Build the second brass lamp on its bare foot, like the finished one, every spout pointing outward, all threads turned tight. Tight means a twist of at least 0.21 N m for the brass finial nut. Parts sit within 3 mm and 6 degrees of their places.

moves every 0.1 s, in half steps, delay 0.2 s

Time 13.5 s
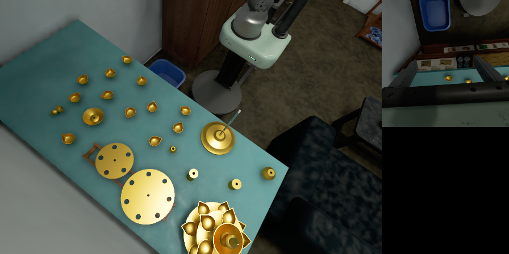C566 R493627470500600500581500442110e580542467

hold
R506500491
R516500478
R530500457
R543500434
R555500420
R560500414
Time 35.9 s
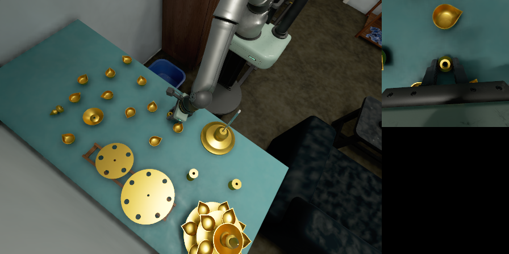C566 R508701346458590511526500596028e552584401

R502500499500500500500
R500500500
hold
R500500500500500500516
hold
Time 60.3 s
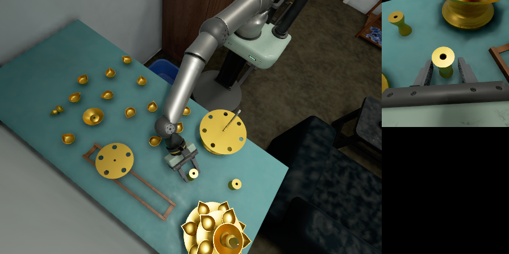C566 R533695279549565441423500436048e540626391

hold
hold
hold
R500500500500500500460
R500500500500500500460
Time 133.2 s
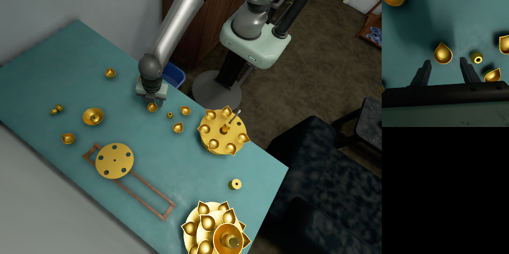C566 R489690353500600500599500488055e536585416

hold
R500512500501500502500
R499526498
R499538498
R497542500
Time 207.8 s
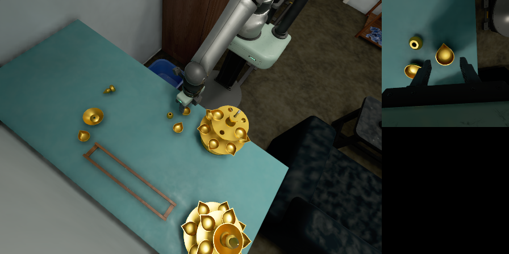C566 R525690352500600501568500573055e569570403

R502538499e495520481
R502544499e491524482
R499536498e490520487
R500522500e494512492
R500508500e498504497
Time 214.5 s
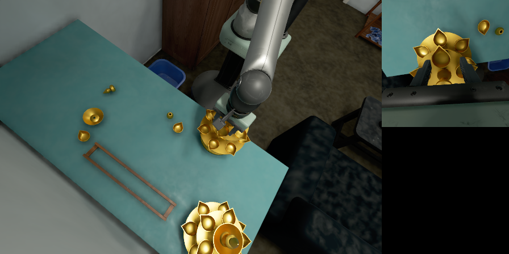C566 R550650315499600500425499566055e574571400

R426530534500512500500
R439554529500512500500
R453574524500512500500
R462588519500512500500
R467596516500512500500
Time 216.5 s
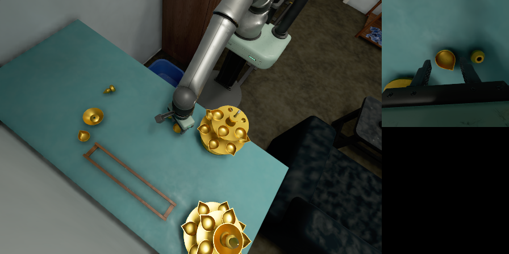C566 R517695331500600500444500583055e555587397

R500510500
hold
hold
R500500500501500502460
R500500500501500502460
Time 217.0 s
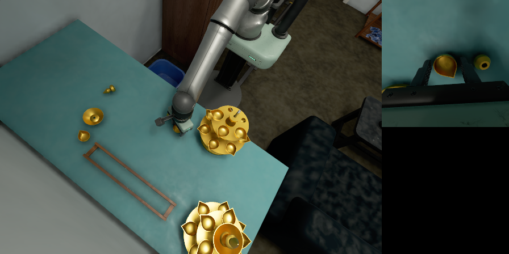C566 R517700331500600500444500583055e554590395

R500500500500500500460
R500500500500500500490
R500500500500500500490
R500500500500500500490
hold
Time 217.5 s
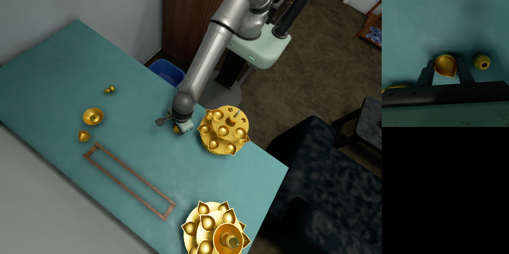C566 R517700331499600500445499583041e554590395

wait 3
R500490500
R500478500
R504460505500498500500
R509446511500496500500
R515428519500492500500e522446529
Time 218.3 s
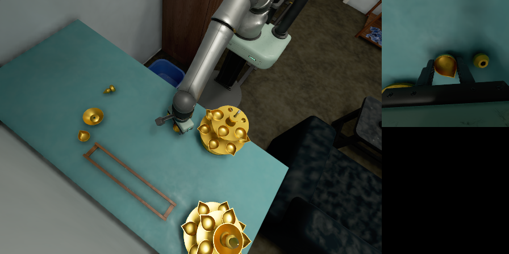C566 R517698331499600500445499583041e554589396

R521420527500490500500e527438535
R526414533502488499500e527434545
R526412538502486499500e526436551
R528412539502484499500e529438554
R532416538502484499500
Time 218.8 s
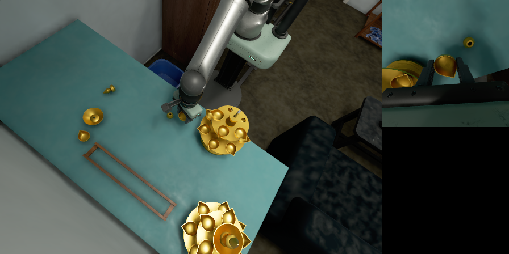C566 R521681336499600500439499579041e560573405

R541428534502486499500
R553442530500486500500
R569464520500484500500
R583482510503484500500
R588496490503484500500
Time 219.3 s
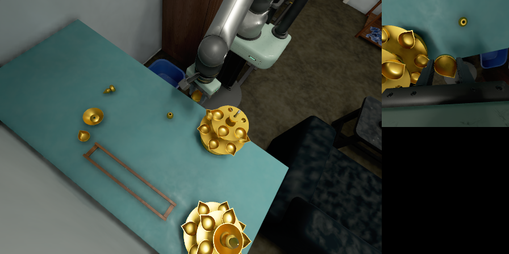C566 R532657347499600500427500569041e569558419

R586498474500486500500
R578500460500486500500
R566500452502488499500
R548502461500492497500
R531500474499494498500
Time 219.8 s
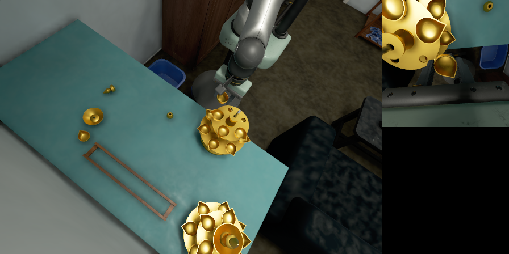C566 R555655343498600501418498557041e578555420

R513500487
R505500496
hold
hold
R499502498
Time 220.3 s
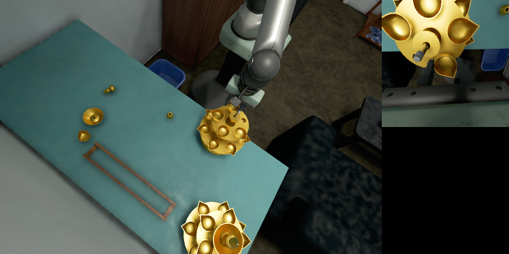C566 R563655337499600501415499553041e579557416

R498506501
R498510501
R500510500
R500510500
R500508500
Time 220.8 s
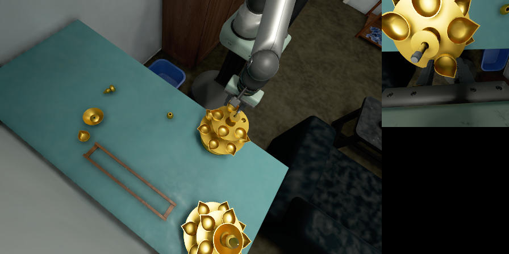C566 R563656337499600501415499553041e578557416

R500508500
R500506500
hold
hold
R500500500498500501514
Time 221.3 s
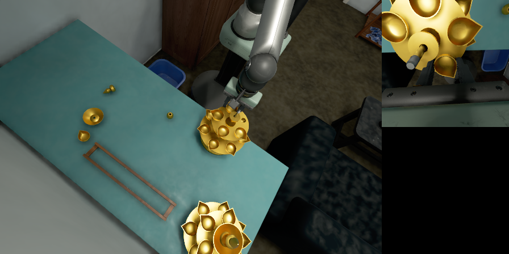C566 R563659337499600501415499553041e578558415

hold
hold
hold
hold
hold
R500490500500500500512
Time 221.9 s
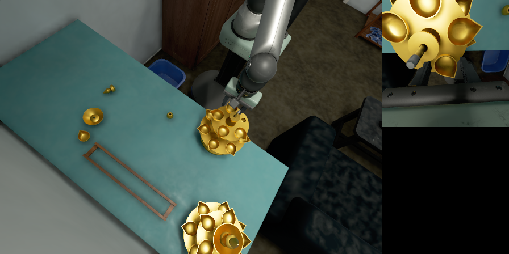C566 R563659337499600500415499553055e578557415

R500478503
R499464508503500500500
R493456518503502500500
R484466542506506501500e513480530
R473484566508510501500
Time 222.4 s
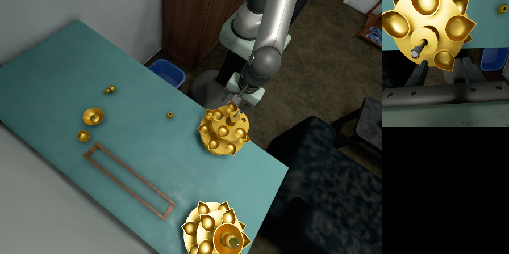C566 R562653338499600501415498553067e579556417

R457506566505516504500
R439522555497522510500
R423532521485528514500
R410534488475534517500
R400538465471534518500
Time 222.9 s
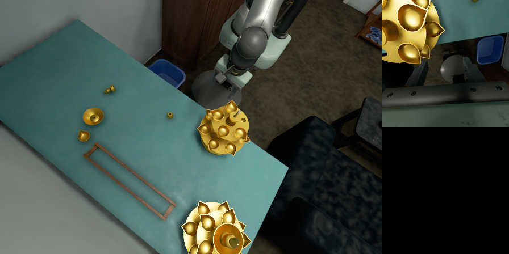C566 R551653353494600502425494566067e580551426

R400536455469530519500
R398534455469528519500
R397530458469526516500
R392528462471524518500
R390524466470522520500
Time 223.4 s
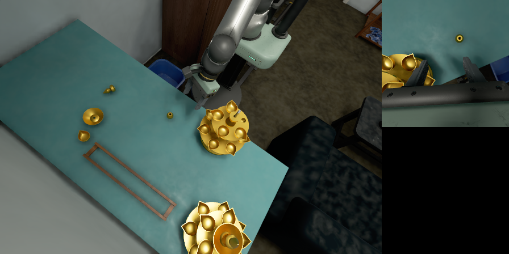C566 R523663343475595479448505585067e575555421

R391520470471518522500
R389520477475514524500
R388524485485510529500
R391532496497506535500
R397542503510500540500
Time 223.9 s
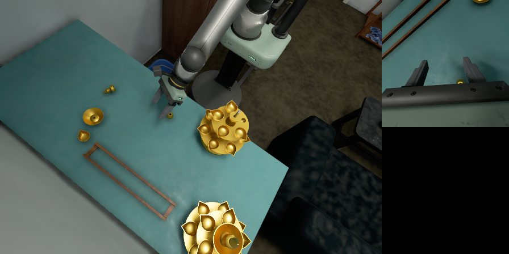C566 R492669336453581464461518590067e568564411

R402550507523494543500
R408554502532486541500
R413556491535480536500
R413556476533474530500
R417550460525470523500
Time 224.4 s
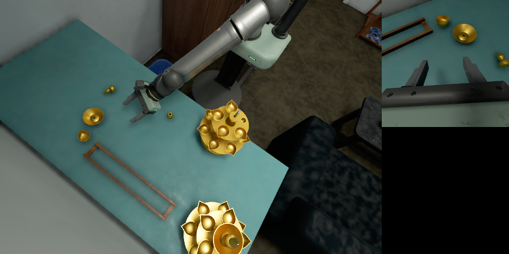C566 R464682337429565473454487588067e572588387

R417534450505472514500
R416516446484478502500
R416498453467484493500e374526566
R420484465457490487500
R437478480461494489500
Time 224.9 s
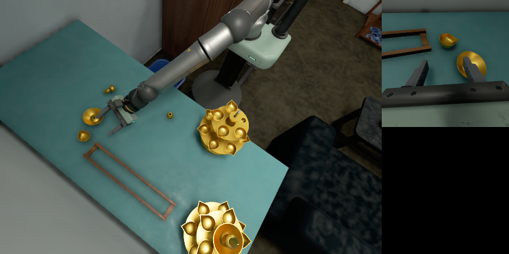C566 R441692325428557460438476575067e554611385

R459482489472496493500
R482490493485498497500
R493496498
R500498497
hold
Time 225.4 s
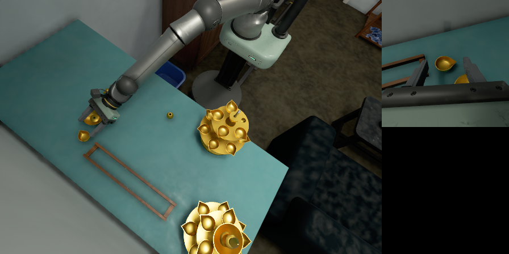C566 R429688321434550444435499576067e532616401

R500500500
R495508496500504500500
R488516494500508500500
R483526488500512500500
R478530484500514500500
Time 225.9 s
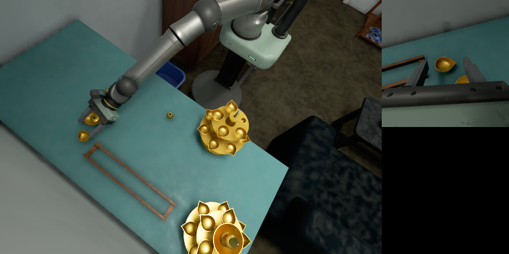C566 R428689321433550445436500577067e532617401

R480532480500510500500
R481528485
R484518489
R491510494
R496502498
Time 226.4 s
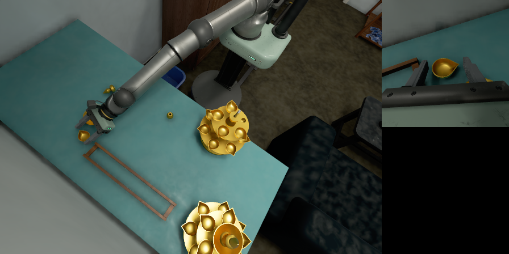C566 R423697316429550450443500582067e530635400

hold
hold
R500502500500500500460
R500500500500500500460
R500500500500500500460
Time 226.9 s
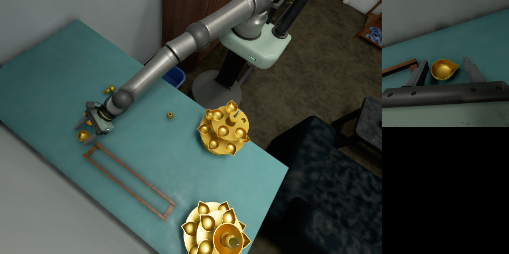C566 R422697316429550450443500582065e529640401

R500500500500500500490
R500500500500500500490
R500500500500500500490
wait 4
R500490500
R503480500
R512470503500494500500
R526468511500486500500
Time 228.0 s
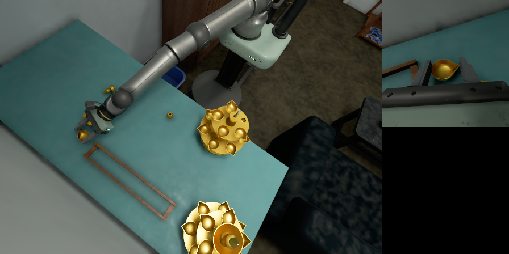C566 R422696316429550450443500582053e529640401

R547476522500472500500
R570490529502460499500
R590500535502452499500e462406579
R604506537500444500500e456428594
R608506538499442498500
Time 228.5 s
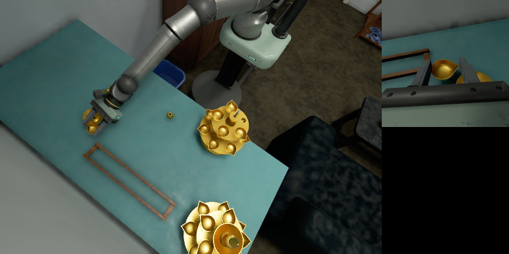C566 R434691322442550435425499566053e528615406

R607506541499442498500
R607508544500440500500
R607510547502440499500
R599508547500444497500
R590508542499450498500
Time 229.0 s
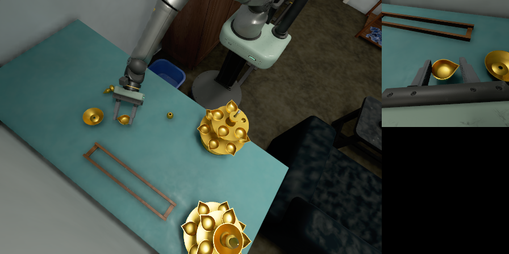C566 R460692332479549416403498524053e521600425

R567508532500462500500
R543506523500474500500
R521502511500486500500
hold
hold
